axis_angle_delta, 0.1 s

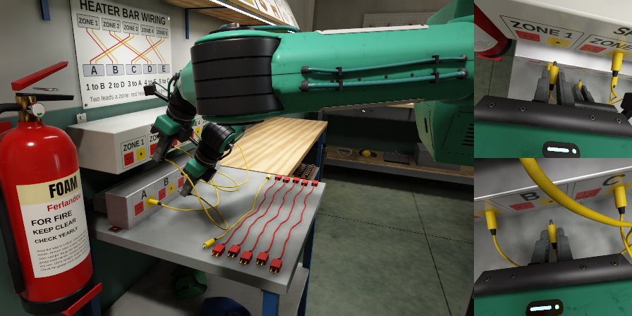R 725 78 50, 50 -1 -86, -1 -100 1, 13. L 743 174 185, 50 -1 -87, 0 -100 0, 12. Base. Camera 272 812 424, 35 -89 -30, -93 -38 3

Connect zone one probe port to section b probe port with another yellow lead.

right position: 1.2 -0.5 0.2; gripper: 0.0
left position: 1.4 0.1 0.2; rotation: -0.13 0.10 -0.99 0.5; gripper: 0.0
base: 0.0 0.0 0.0
